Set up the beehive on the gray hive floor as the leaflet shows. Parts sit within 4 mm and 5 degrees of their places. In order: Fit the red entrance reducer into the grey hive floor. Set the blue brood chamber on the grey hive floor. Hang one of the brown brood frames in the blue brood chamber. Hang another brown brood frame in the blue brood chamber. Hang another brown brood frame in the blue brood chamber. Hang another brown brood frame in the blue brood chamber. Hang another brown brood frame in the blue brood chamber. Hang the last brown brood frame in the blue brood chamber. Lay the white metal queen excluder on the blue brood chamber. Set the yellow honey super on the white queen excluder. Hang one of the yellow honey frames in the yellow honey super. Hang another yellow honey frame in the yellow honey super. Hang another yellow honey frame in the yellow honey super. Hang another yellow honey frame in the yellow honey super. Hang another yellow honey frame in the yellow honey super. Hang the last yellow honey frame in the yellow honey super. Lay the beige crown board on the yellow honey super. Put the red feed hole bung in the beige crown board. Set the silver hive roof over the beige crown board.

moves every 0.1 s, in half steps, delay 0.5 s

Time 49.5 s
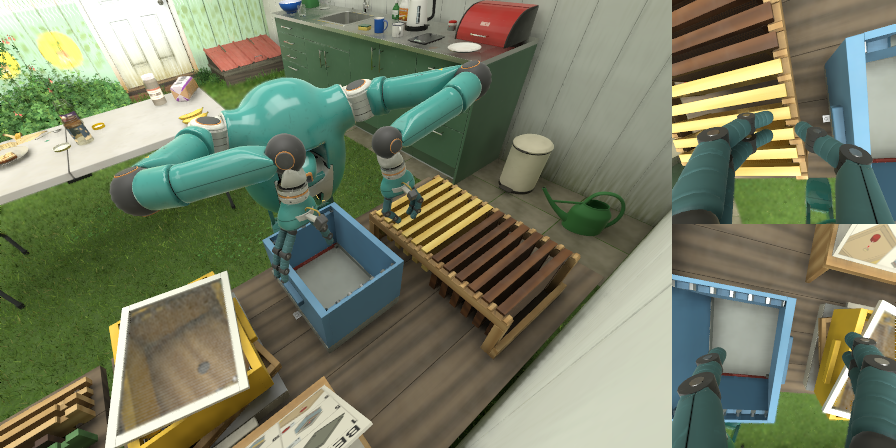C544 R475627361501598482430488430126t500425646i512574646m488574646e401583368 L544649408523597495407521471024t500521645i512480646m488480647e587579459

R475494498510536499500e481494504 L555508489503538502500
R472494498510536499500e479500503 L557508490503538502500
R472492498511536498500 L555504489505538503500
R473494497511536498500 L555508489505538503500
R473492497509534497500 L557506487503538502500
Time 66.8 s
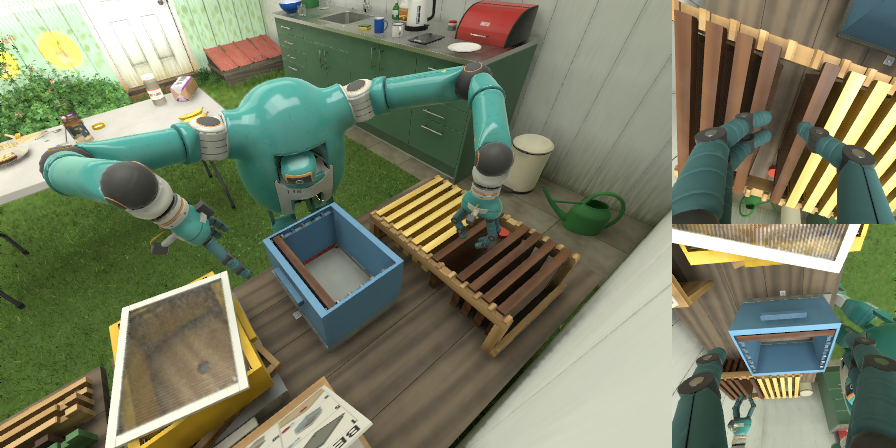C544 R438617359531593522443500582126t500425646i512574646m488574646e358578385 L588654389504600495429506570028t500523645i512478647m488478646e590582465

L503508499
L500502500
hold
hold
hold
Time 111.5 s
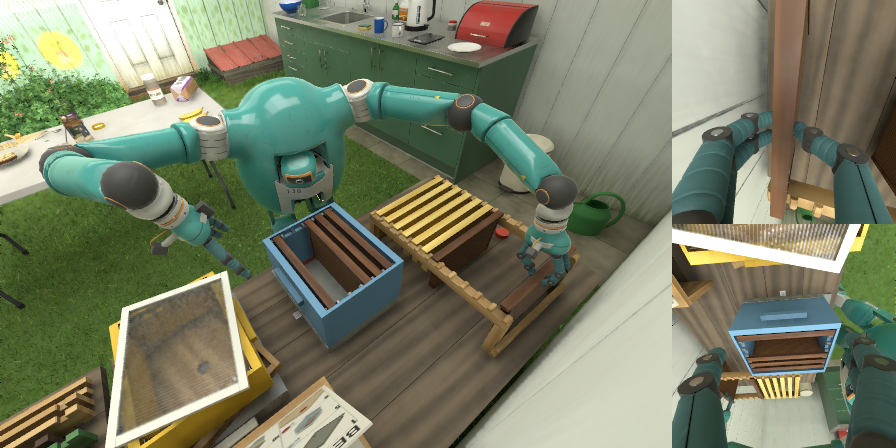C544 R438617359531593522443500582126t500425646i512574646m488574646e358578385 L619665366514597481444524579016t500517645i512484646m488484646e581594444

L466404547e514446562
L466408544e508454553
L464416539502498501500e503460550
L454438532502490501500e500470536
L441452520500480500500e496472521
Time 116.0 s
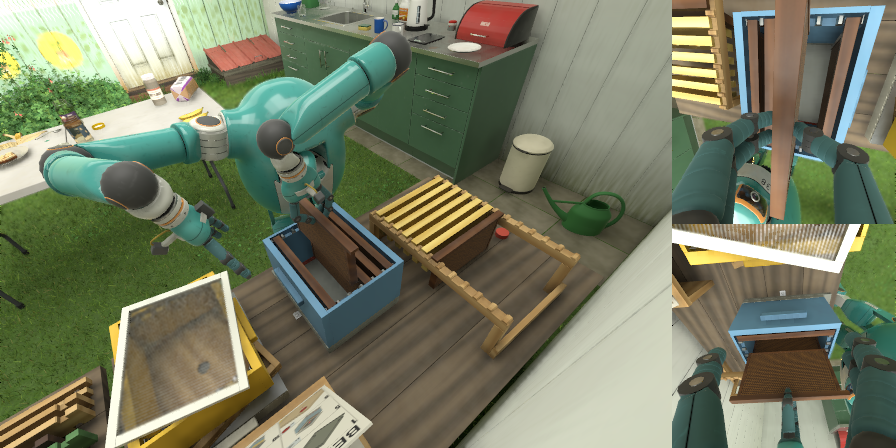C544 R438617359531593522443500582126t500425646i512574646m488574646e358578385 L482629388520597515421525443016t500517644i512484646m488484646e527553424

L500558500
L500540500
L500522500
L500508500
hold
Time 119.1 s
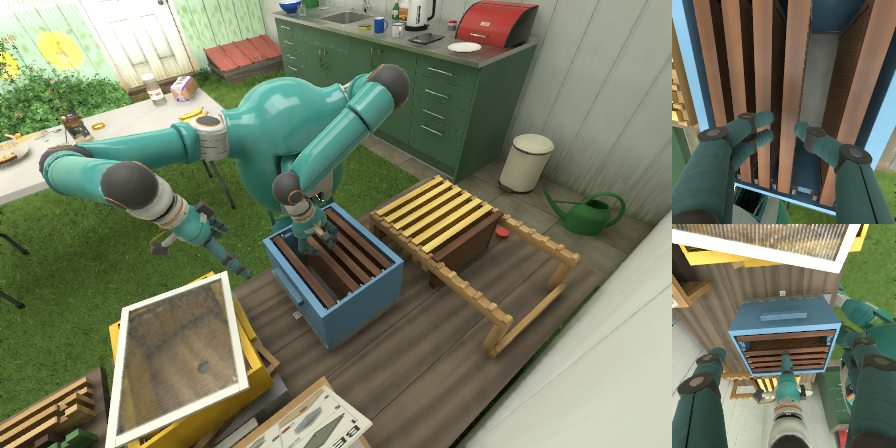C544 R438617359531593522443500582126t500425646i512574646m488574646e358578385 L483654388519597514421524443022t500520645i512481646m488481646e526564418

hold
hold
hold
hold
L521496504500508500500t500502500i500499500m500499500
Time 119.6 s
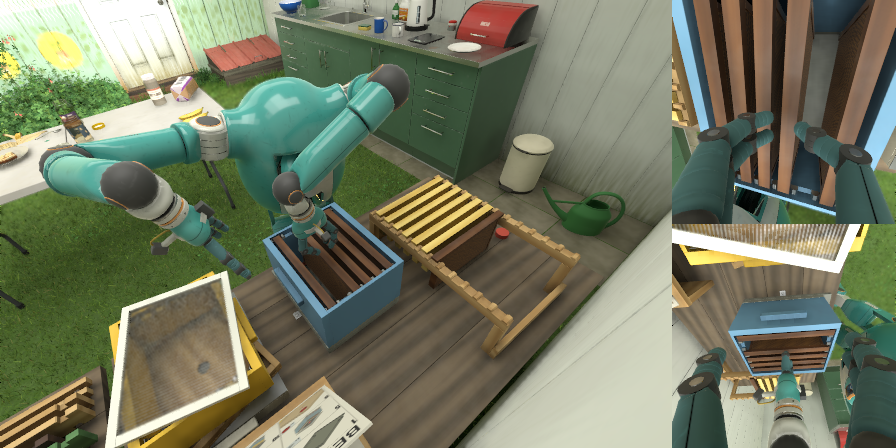C544 R438617359531593522443500582126t500425646i512574646m488574646e358578385 L483654388519597514421524443022t500520645i512481646m488481646e526564418

L543492507499518502500
L565490510498528503500
L579488515499534504500
L585486516499536504500
L584486515499536504500e576482544
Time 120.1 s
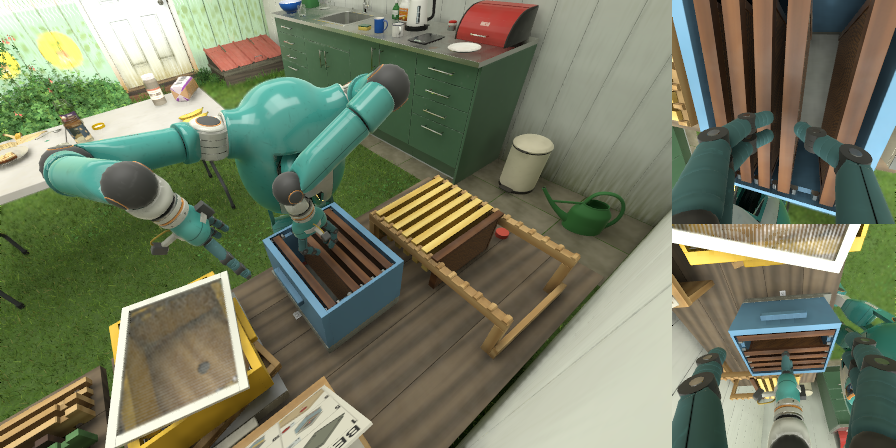C544 R438617359531593522443500582126t500425646i512574646m488574646e358578385 L483654388519597514421524443022t500520645i512481646m488481646e527564419

L584486515501536503500
L584486515501536503500
L585488513498536503500
L587490515498536503500
L584492515499536504500e567504562
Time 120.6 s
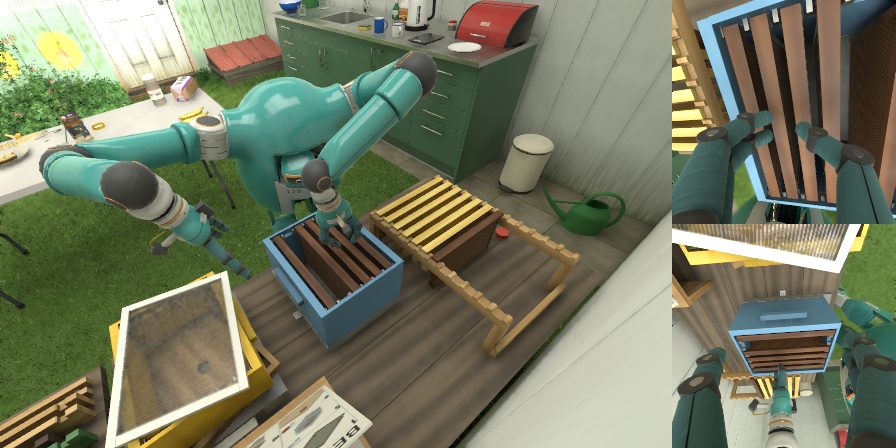C544 R438617359531592522443500582126t500425646i512574646m488574646e358578385 L502651392519598507408520468025t500522645i512480646m488480646e547559427

L584496515502536504500e561506563
L585498513501536503500e557514562
L585504513501536503500e555516566
L585506513501536503500
L585510513502536504500
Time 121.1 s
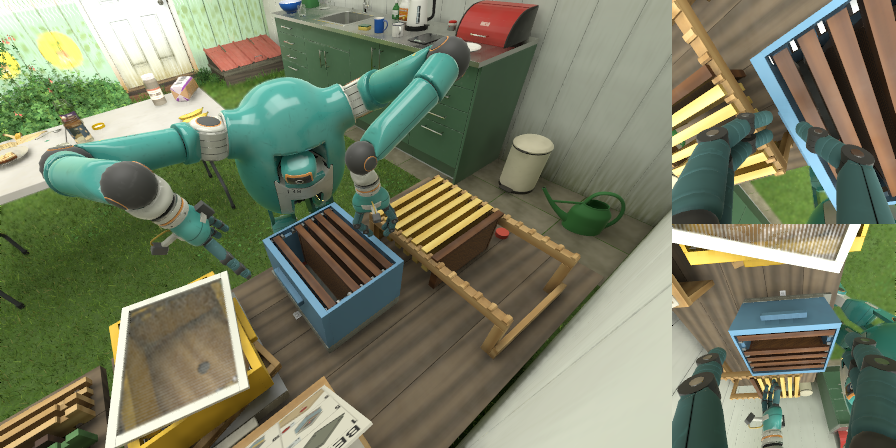C544 R438617359531592522443500582126t500425646i512574646m488574646e358578385 L525648396517599500401517500025t500522645i512480646m488480646e567559443

L583514512502536504500
L583516512501536503500
L583516512501536503500
L585516513502536504500e520518545
L585518513503538502500e517516540
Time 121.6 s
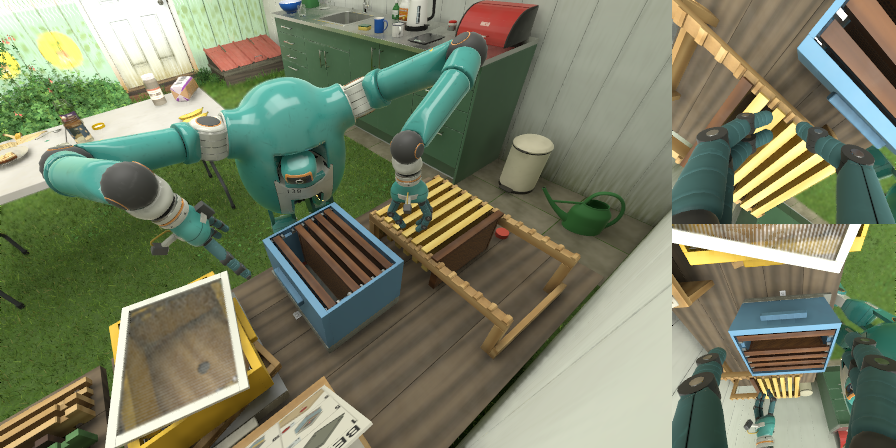C544 R438617359531592522443500582126t500425646i512574646m488574646e358578385 L548648400512599496406513533025t500522645i512480646m488480646e582564460

L583518512502538501500e514516536
L579518512501534503500
L570516511501530503500
L549524509502522501500
L527528503500512500500
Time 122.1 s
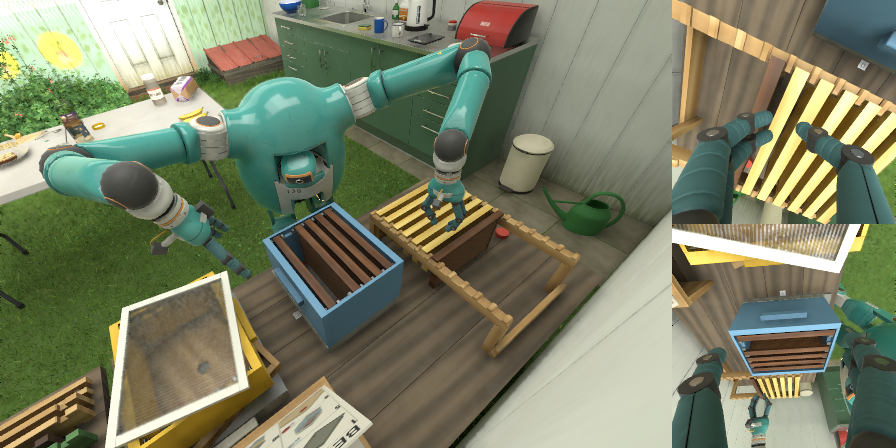C544 R438617359531592522443500582126t500425646i512574646m488574646e358578385 L571653404507600495422508562025t500522645i512480646m488480646e589570474

L512520501500506500500
L503508499
L500502500
hold
hold
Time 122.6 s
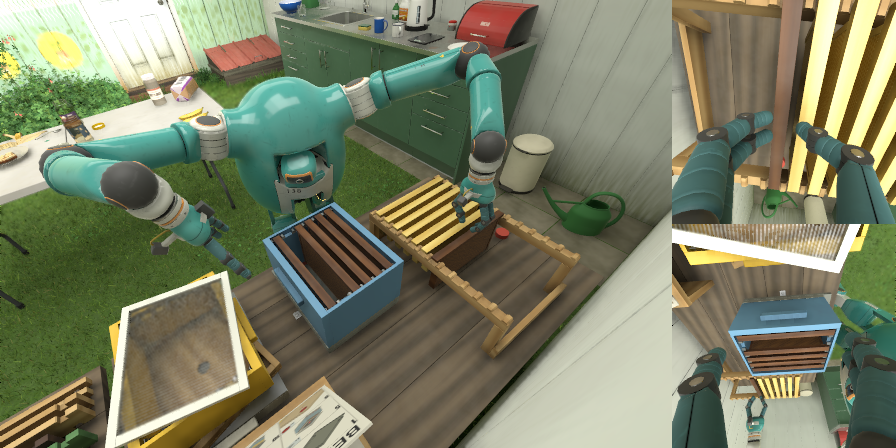C544 R438617359531593522443500582126t500425646i512574646m488574646e358578385 L588659407503600496441505580025t500522645i512480646m488480646e591575479

hold
L501512498
L502524497
L501530498
L498526499t500503500i500497500m500496500
L500518500
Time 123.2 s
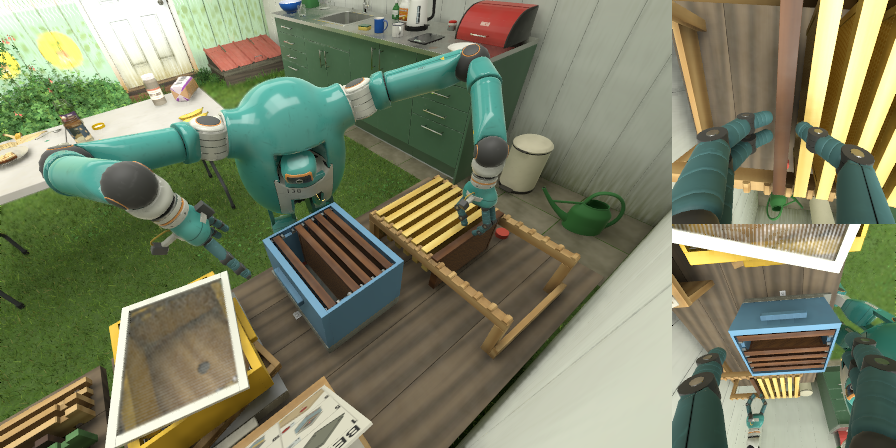C544 R438617359531593522443500582126t500425646i512574646m488574646e358578385 L589661407503600496442505581025t500522645i512480646m488480646e591575479

Lt500504501
hold
L499504502t500500501i500503500m500503500
L499508502t500495499i500506499m500506499
L499512502t500484494i500514496m500514496
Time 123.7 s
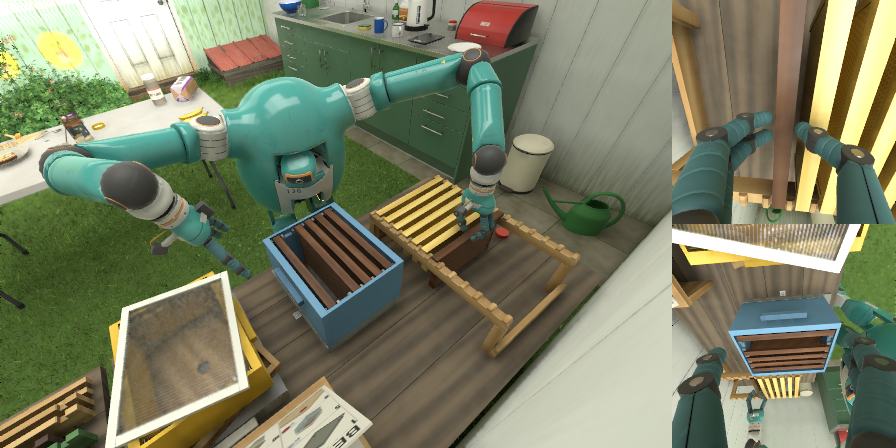C544 R438617359531593522443500582126t500425646i512574646m488574646e358578385 L589667406503600496442505581027t500521644i512478646m488478646e591577476

Lt500475488i500521492m500521492
L500504500t500504502i500498501m500499501
Lt500501501i500501500m500501500
Lt500488496i500511497m500511497
Lt500475488i500521492m500521492
Lt500472485i500524490m500523490
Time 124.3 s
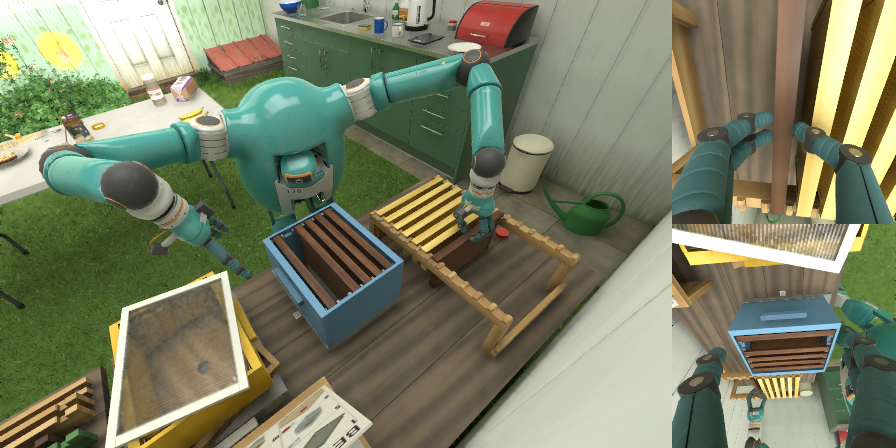C544 R438617359531593522443500582126t500425646i512574646m488574646e358578385 L589668406503600496442505581017t500516643i512482645m488482645e592578476

Lt500472484i500524489m500524489
Lt500472484
L500500500m500524490
L500492500
L500484500
L501476498
L500474500e496486502
L500480500
hold
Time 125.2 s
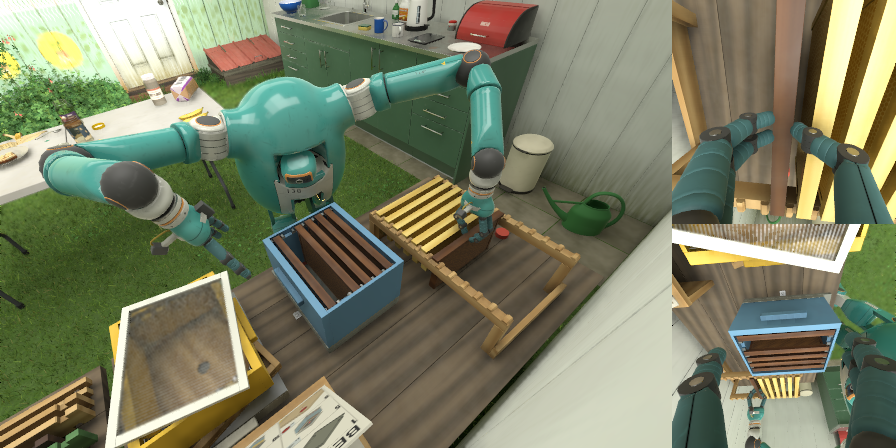C544 R438617359531593522443500582126t500425646i512574646m488574646e358578385 L589668407503600496442505581016t500515643i512483646m488483646e592578476

hold
hold
hold
L498474499
L498446499
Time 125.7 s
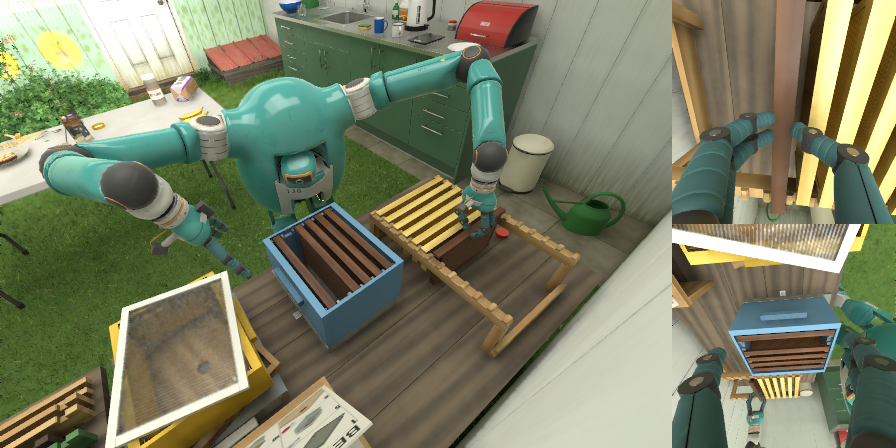C544 R438617359531593522443500582126t500425646i512574646m488574646e358578385 L589664407503600496442505581016t500515643i512483646m488483646e591575477

L500416500
L500400500501502498500
L500390500
L497392501e491472511
L491408499502496501500e489472505
L479428496500490500500
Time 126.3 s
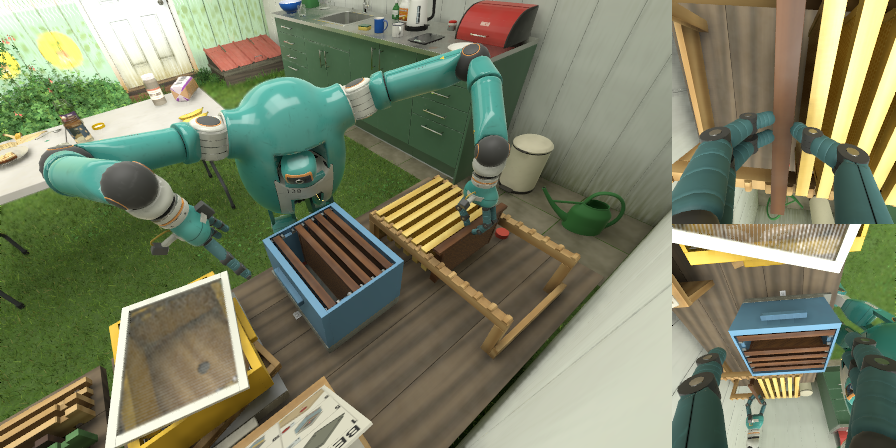C544 R438617359531593522443500582126t500425646i512574646m488574646e358578385 L589656406503600496442505581016t500515643i512483646m488483646e591573480

L458452491500480500500
L438470488500472500500
L426482484502466501500
L420488483502462501500
L419490484500462500500e480474465
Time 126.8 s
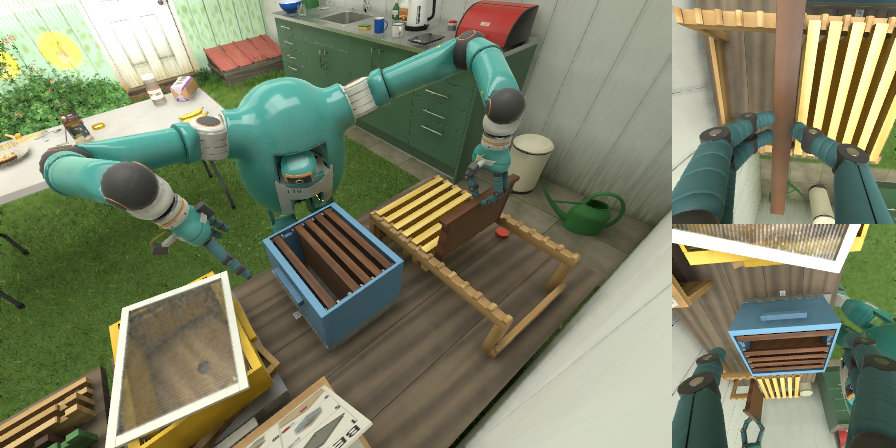C544 R438617359531593522443500582126t500425646i512574646m488574646e358578385 L588629406503600496441505581016t500515643i512483646m488483646e589567483

L418490486499462502500e477472466
L419488484499460502500
L417490483499460502500
L417490483500462500500
L417490483500462500500
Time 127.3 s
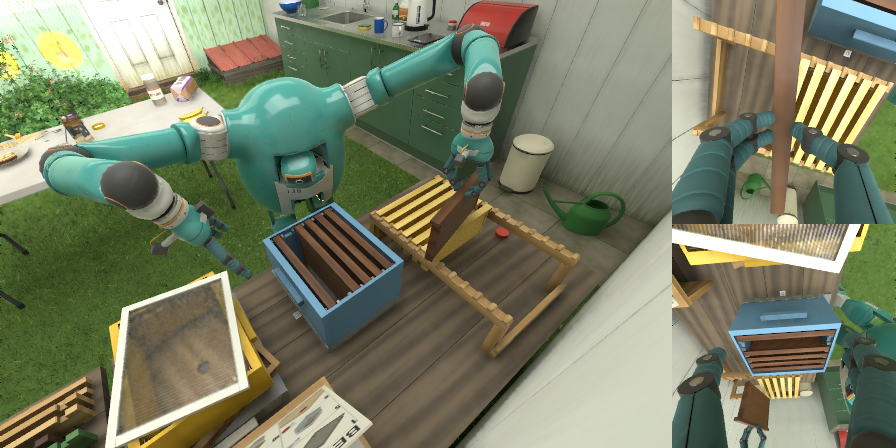C544 R438617359531593522443500582126t500425646i512574646m488574646e358578385 L570623402505600497420506560016t500515643i512483646m488483646e585561475

L419490484499460502500e460470456
L419490484499460502500e457470457
L420488483500460500500e453472454
L420488483499462502500e451474455
L419490484499462502500e446474459
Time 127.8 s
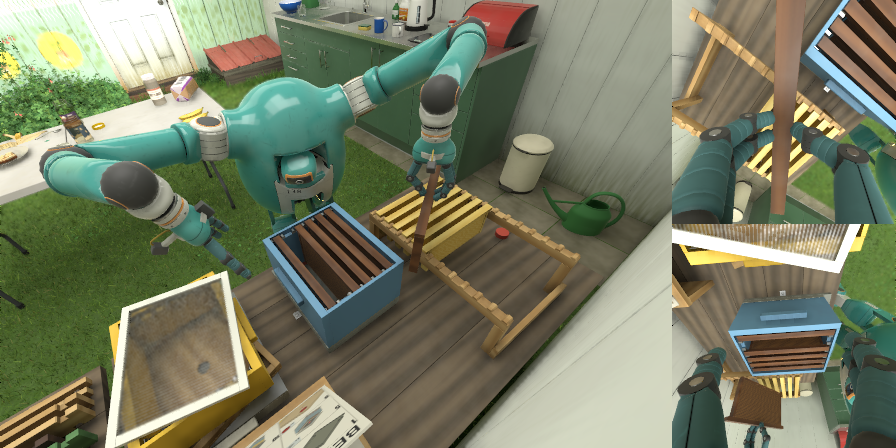C544 R438617359531593522443500582126t500425646i512574646m488574646e358579385 L548620398506600498404506528016t500515643i512483646m488483646e577555464

L417490483500462500500e441476458
L416490482500460500500e437478458
L410488480499462502500e431478459
L402492480499464502500e422480458
L394494479500466500500
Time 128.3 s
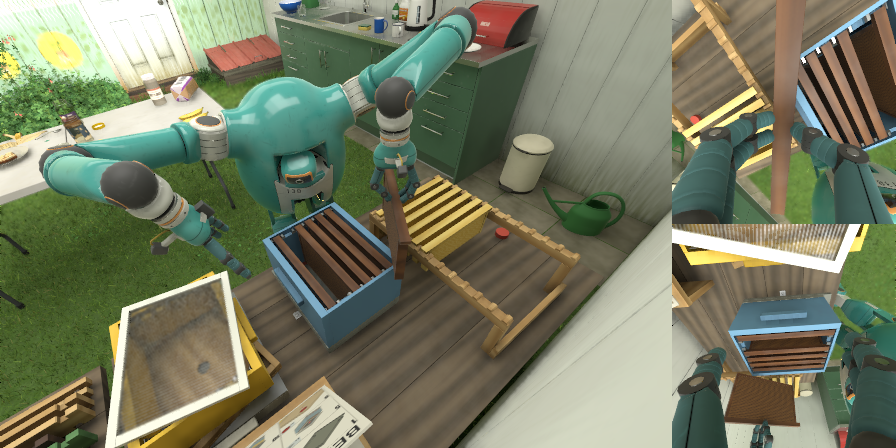C544 R438617359531593522443500582126t500425646i512574646m488574646e358578385 L526617393506600499400506492016t500515643i512483646m488483646e564547452

L392496478500470500500
L394498479499476502500
L408502482499482502500
L428506485500486500500
L456516490500492500500
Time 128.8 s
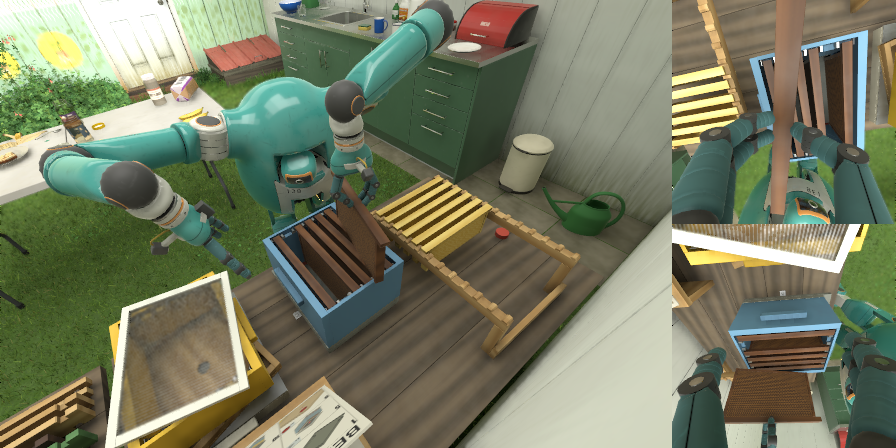C544 R438617359531593522443500582126t500425646i512574646m488574646e358578385 L501615388506600501409506458016t500515643i512483646m488483646e544542440

L477524494499496502500e478506490
L492520497
hold
L500500500498500499500
hold
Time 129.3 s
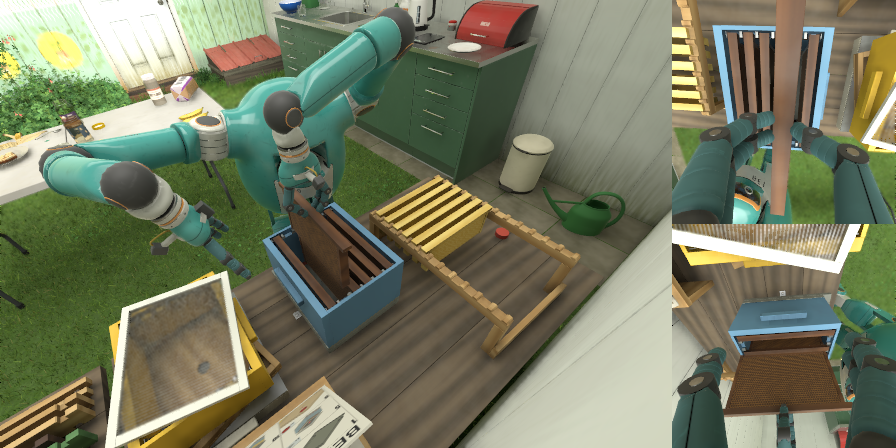C544 R438617359531593522443500582126t500425646i512574646m488574646e358578385 L477616383506600502419506442016t500515643i512483646m488483646e526543431

hold
L502518501502500501500
L503538502503498502500
L503560502
L500574500502500501500
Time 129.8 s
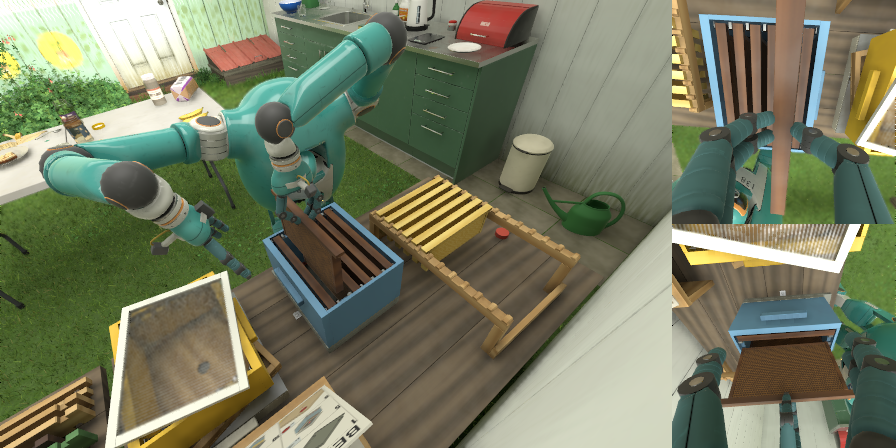C544 R438617359531593522443500582126t500425646i512574646m488574646e358578385 L475620382506600501419505441016t500515643i512483646m488483646e524544431

L500584500
L500586500e489532476
L502584501
L502578501
L500560500
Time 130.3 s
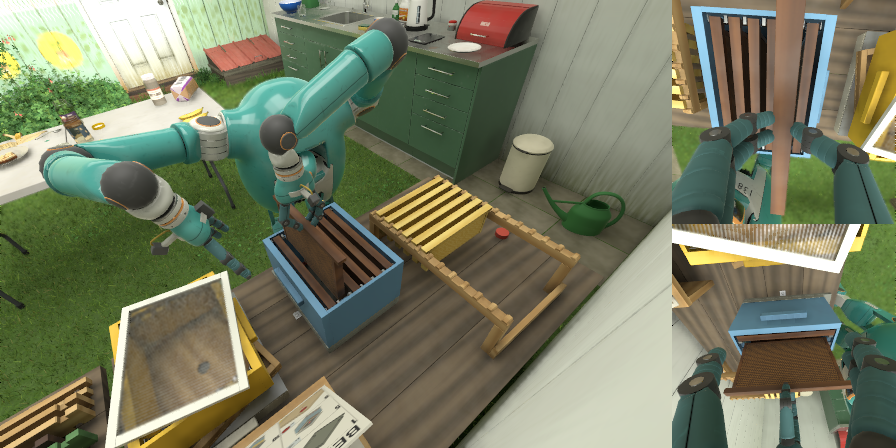C544 R438617359531593522443500582126t500425646i512574646m488574646e358578385 L476629382505600503420506441016t500515643i512483646m488483646e525549427

L500540500
L500520500
L500508500
hold
hold
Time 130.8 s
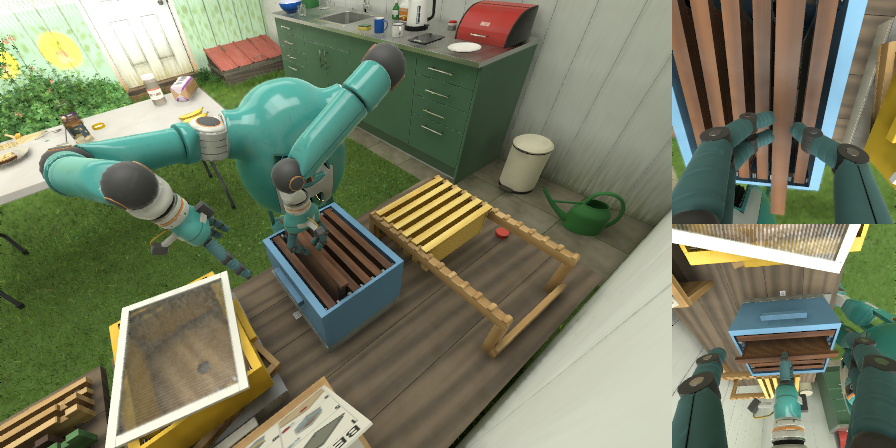C544 R438617359531593522443500582126t500425646i512574646m488574646e358578385 L476652382505600503420506441016t500515643i512483646m488483646e523558421

hold
L499510502
L499520502
L499524502503500499500i500523490m500525488
L498522499t500479489i500518493m500519492
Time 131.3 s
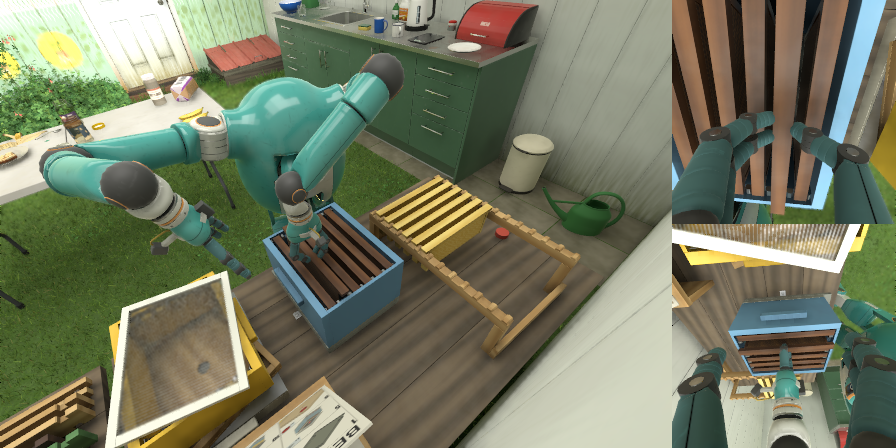C544 R438617359531593522443500582126t500425646i512574646m488574646e358578385 L475656382505600503420506441016t500515643i512483646m488483646e523559420

L498514499t500492497i500506498m500507498
L500502500t500501500i500499500m500499500
L500484500
L500470500
L500464500
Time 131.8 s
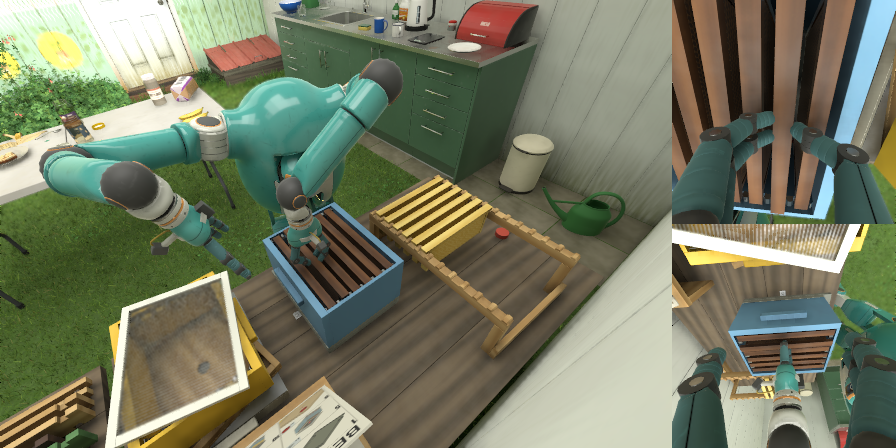C544 R438617359531593522443500582126t500425646i512574646m488574646e358579385 L475661382505600504420506441016t500515643i512483646m488483646e522562418

L500470500t500502501i500499500m500499500
L500482500t500503501
L500492500t500504502i500499501
Lt500503501i500499501
hold
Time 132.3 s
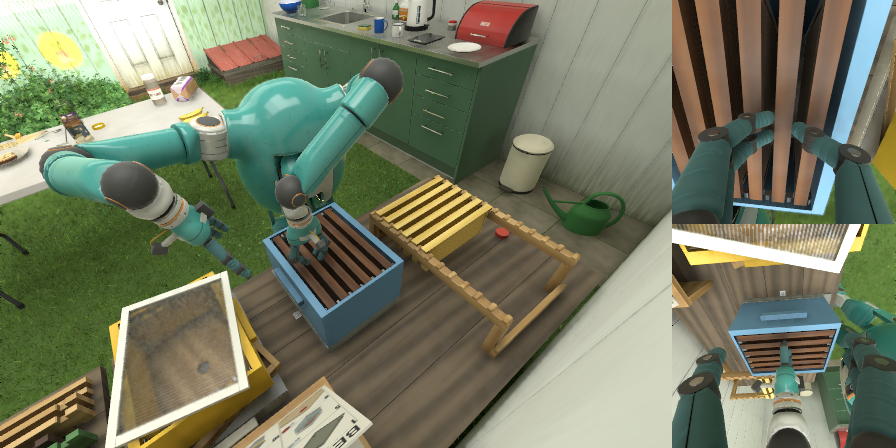C544 R438617359531593522443500582126t500425646i512574646m488574646e358578385 L475656382505600504420506441018t500517644i512482646m488481646e523560420

hold
L500490500
L500480500m500499501
L500476500e499484509
L500478500
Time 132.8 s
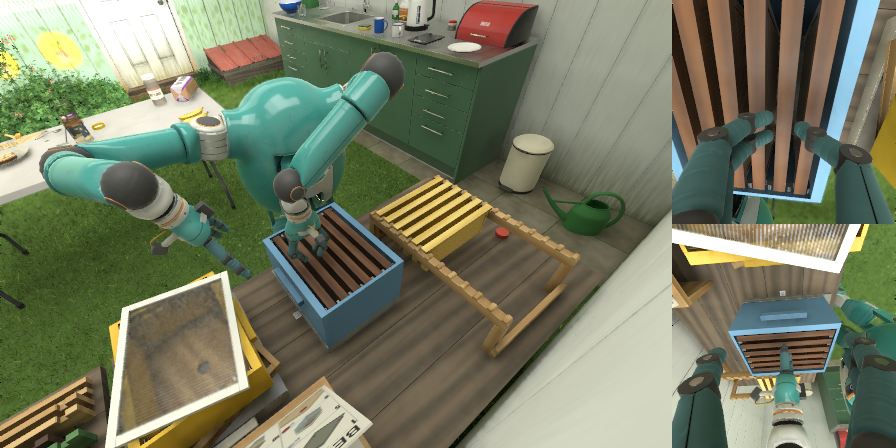C544 R438617359531593522443500582126t500425646i512574646m488574646e358579385 L475654382505600504420506441023t500521645i512480647m488481646e523559420

hold
L500496500
hold
hold
B500499501
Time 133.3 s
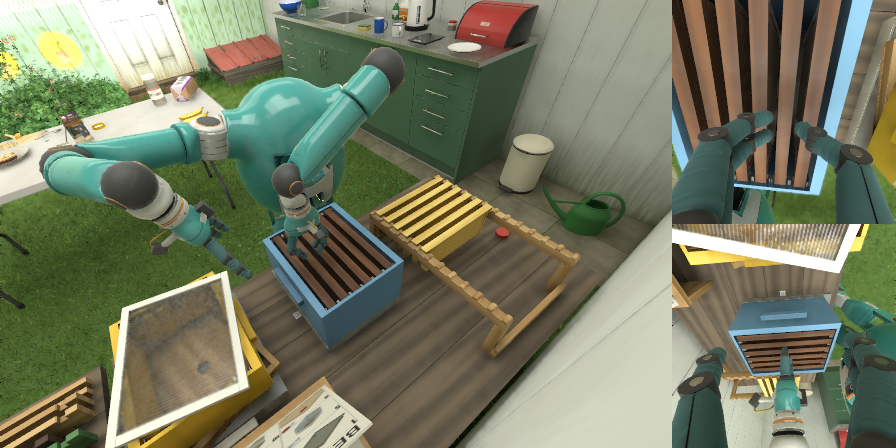C544 R438617359531593522443500582126t500425646i512574646m488574646e358578385 L475649382505600504420506441024t500521645i512480647m488479647e523556422

B499495503
B497490507
B495484511
B494479515
B493474518
B492470520
B492467522
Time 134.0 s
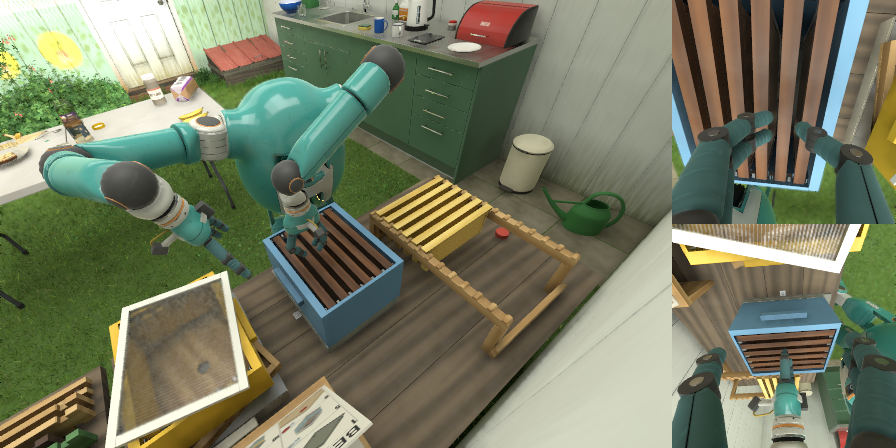C544 R438617358531593522442500582126t500425646i512574646m488574646e357578384 L475649382505600504420506440024t500521645i512480647m488479647e522556422

B491466523
B491464525
B490463525
B491464525
B491465524
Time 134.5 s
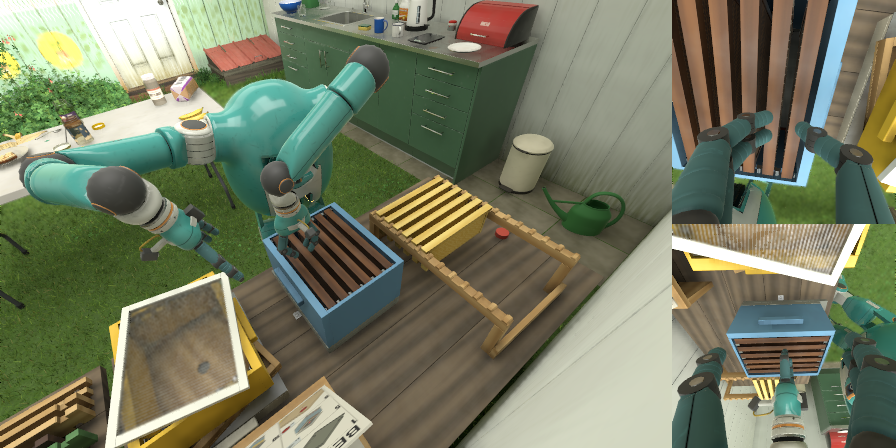C544 R432617356529593524437500578126t500425646i512574646m488574646e350578376 L468649382505600504424506435024t500521645i512480647m488479647e511556425

B491467523
B492470521
B493473519
B494477516
B495482512
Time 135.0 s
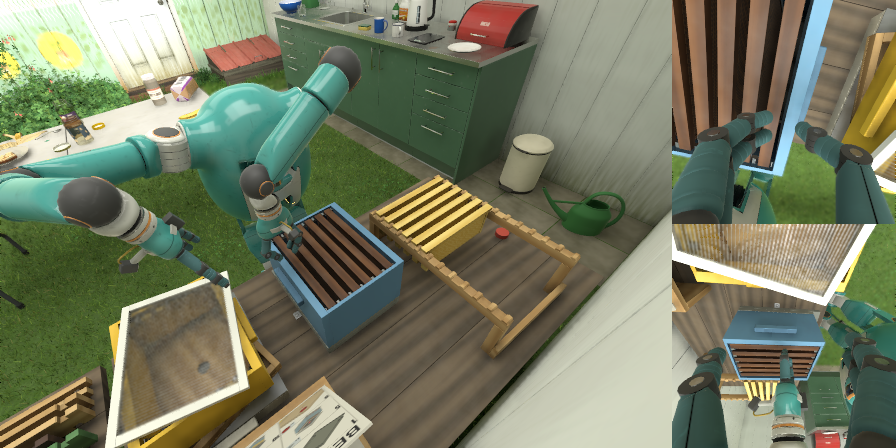C544 R424617351527593526430500572126t500425646i512574646m488574646e341578364 L457649381504600505430506429024t500521645i512480647m488479647e497556428

B497488508
B498493505
hold
hold
hold
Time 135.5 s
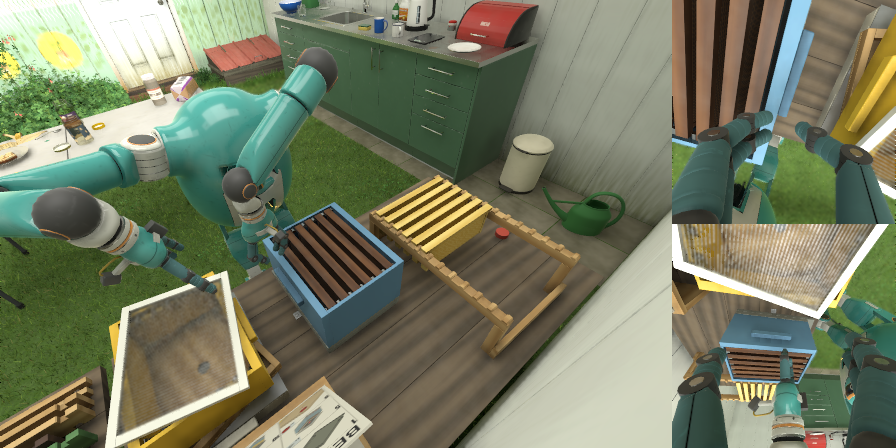C544 R419617347525592528425500566126t500425646i512574646m488574646e335578354 L449649379504600505436506424024t500521645i512480647m488479647e486556429

hold
hold
R488506492497492501500t500502499i500497500m500496500 L488496482498508503500t500503501i500498500m500498500
R478512483493484500500t500510499i500489500m500488500 L475490462494514506500t500511501i500489500m500490500
R467518473489476498500t500511500i500488500m500487500 L464486442491522511500t500515500i500485500m500486500
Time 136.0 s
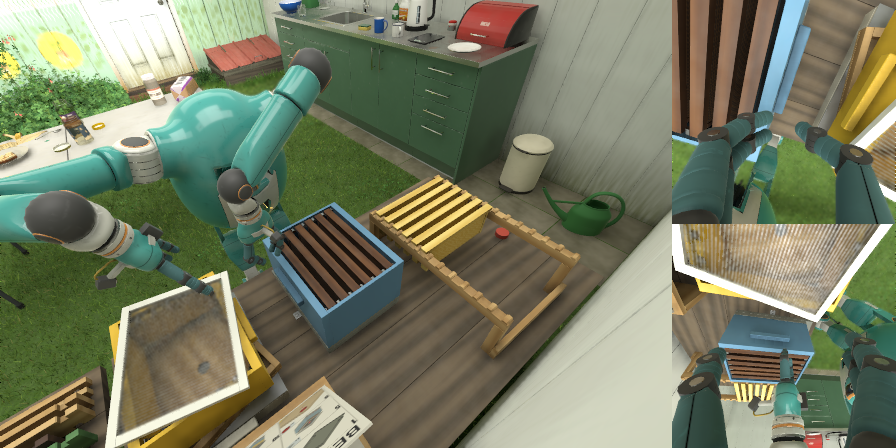C544 R418617347525593529424500566126t500425646i512574646m488574646e334578353 L448649379504600505437506423024t500521645i512480647m488479647e485556429

R459520468487470498500t500511500i500489500m500488500 L456482429488528511500
R457522467487468498500t500508500i500489500m500488500 L450482423488530514500
R457522467486468500500t500506500i500489500m500488500 L449480422488530514500
R456524466486468500500t500505500i500489500m500488500 L453480423488528514500
R457522464487468498500t500506500i500489500m500488500 L454482426490528515500
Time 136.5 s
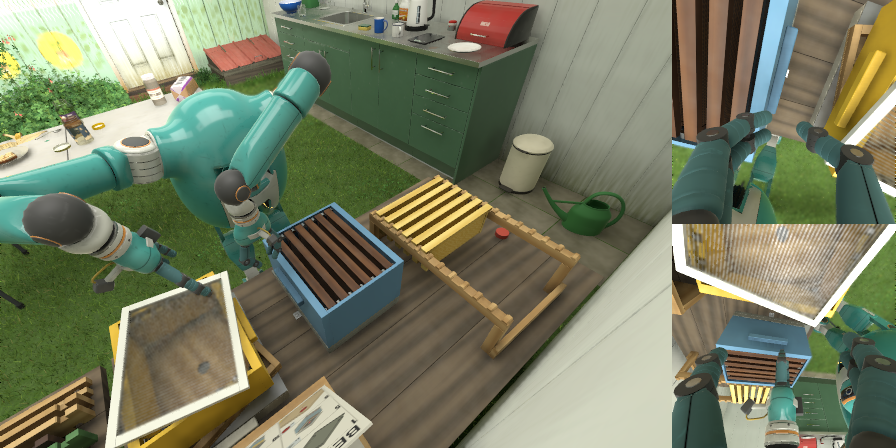C544 R415619344523593527419502559118t500432646i512567647m488566647e332579354 L444647373501600502431502428036t500527646i512475647m488474647e483559427

R456524466488468497500t500507500i500489500m500488500 L460490434491524513500
R456524466488466497500t500508500i500488500m500489500 L468502447492520512500
R456522466488466497500t500509500i500490500m500495500 L479516467493512507500
R457522467487468494500t500509500i500495500m500496500 L489528483495506504500
R457522467487468494500t500509500i500496500 L496522492
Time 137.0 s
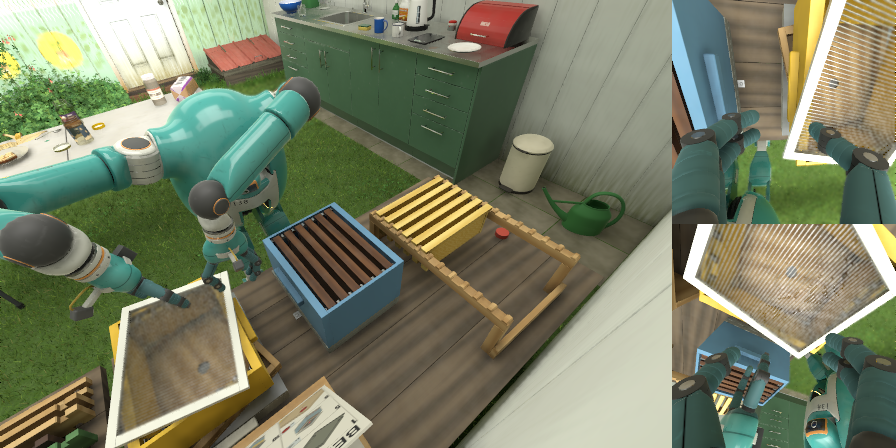C544 R403625335517596521406510532089t500443646i512550647m488548647e327581356 L431642353488599494415486449054t500536645i512465647m488465647e474572419

R455522467488468492500t500509500i500498500 L499510497500500500500
R455524467488468492500t500502500i500495500m500495500
R457524467488468492500t500513498i500488498m500488498 L500500500
R457528467490468493500t500504499i500497499m500497499
R460534471490470493500t500501500i500503500m500503500
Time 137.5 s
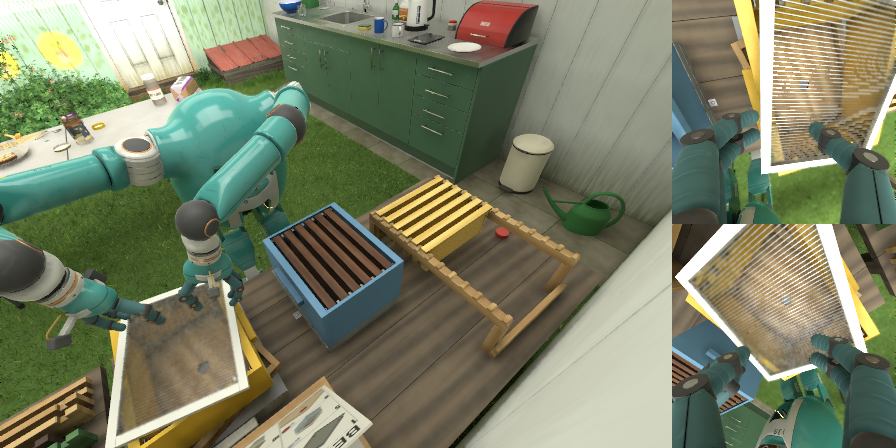C544 R392631325516598515401516501064t500456646i512537647m488537647e321581360 L425645343479597491410478462054t500536645i512465647m488465647e468581415

R471540478493480496500
R485540490497488498500
R495528497
R498512499498498499500i500501500
L500500500
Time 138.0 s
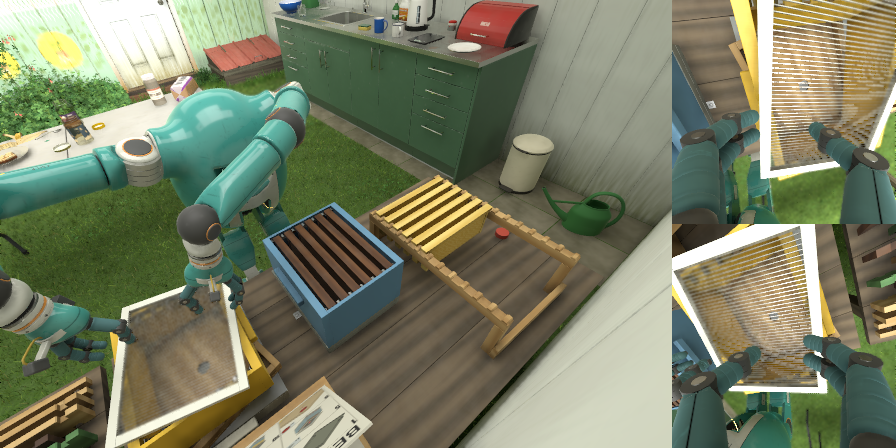C544 R380638316520598510407522470045t500467645i512529646m488529646e315582364 L425646342480598491410478462054t500536645i512465647m488465647e468581415

R500500500
hold
hold
hold
R499516497 L503518502
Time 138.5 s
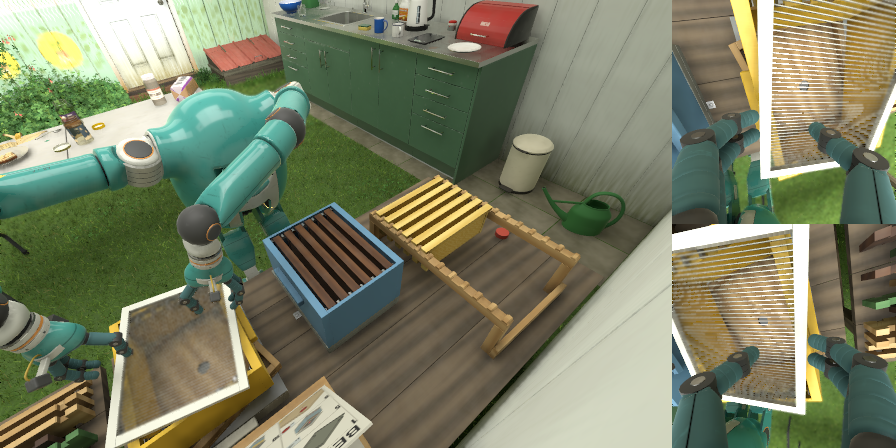C544 R377645314521597509410523462054t500464646i512534646m488534646e315583364 L425646342480598491410478462054t500536645i512465647m488465647e468581415

R499532494 L506536502
R498542492500502500500 L509544501
R499542494 L506544502
R498538499 L503540502e502516497
R500530500 L498532499e496512499
R508518503 L491518496
R516506506e508496496 L483506493
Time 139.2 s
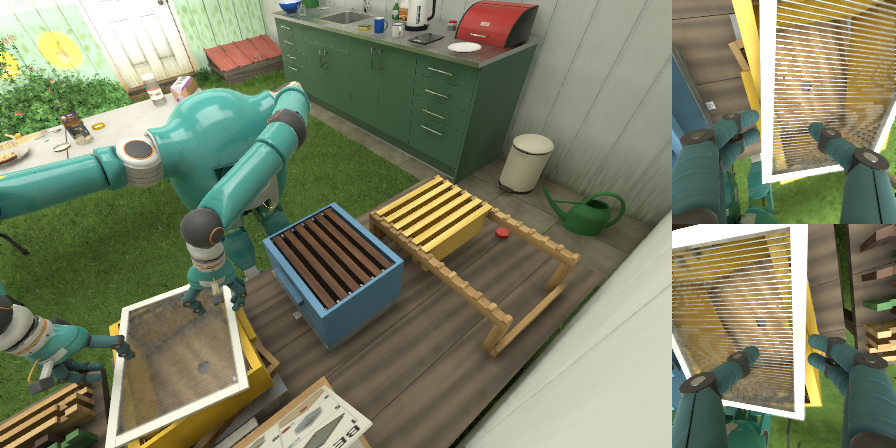C544 R377650313521597509410523462054t500464646i512535646m488534646e315584363 L426651343480598491410478462054t500536645i512465647m488465647e469584415

R519498508 L481500492
R519496508 L483498493499502502500
R516490506m500498500 L486490496i500503500m500502499
R509482504m500495500 L489482498i500506499m500505499
R508474503i500493500m500493500 L492474497i500508499m500508499
